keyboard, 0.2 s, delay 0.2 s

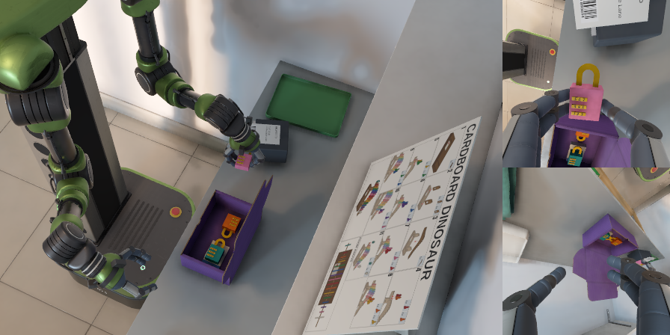R -211 1449 573, 66 71 25, -36 0 93, 59, tips 0 -39 145, 12 38 147, -12 38 146. L 33 1561 981, 0 100 1, 97 0 -25, 36, tips 0 26 144, 12 -28 146, -12 -28 147. Base. Camera 2471, 3 85 52, 100 -4 0

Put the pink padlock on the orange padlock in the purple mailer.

L> a9 f5 s55 x15
